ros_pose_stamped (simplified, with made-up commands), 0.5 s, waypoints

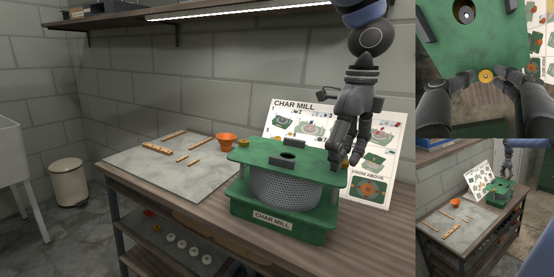R 921 -588 199, 1 0 -100, 100 -4 1, 38, tips 0 -31 177, 15 30 178, -15 30 178. Base. Camera 351 -758 433, 61 71 -35, 76 -65 1
pose: {position: {x: 0.9206, y: -0.5885, z: 0.1991}, orientation: {x: 0.722, y: 0.692, z: 0.002, w: 0.002}}
gripper: {position: 0.0379}
thumb: {thumb_x: 0.0000, thumb_y: -0.0306, thumb_z: 0.1767}
index: {index_x: 0.0152, index_y: 0.0299, index_z: 0.1782}
middle: {middle_x: -0.0152, middle_y: 0.0296, middle_z: 0.1782}
base: {forward: 0.0000, left: 0.0000, turn_left: 0.000}

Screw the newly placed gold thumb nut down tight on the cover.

pose: {position: {x: 0.9213, y: -0.5883, z: 0.1992}, orientation: {x: 0.724, y: 0.690, z: 0.002, w: 0.002}}
gripper: {position: 0.0238}
thumb: {thumb_x: 0.0000, thumb_y: -0.0227, thumb_z: 0.1767}
index: {index_x: 0.0152, index_y: 0.0221, index_z: 0.1782}
middle: {middle_x: -0.0152, middle_y: 0.0218, middle_z: 0.1782}
base: {forward: 0.0000, left: -0.0001, turn_left: -0.001}
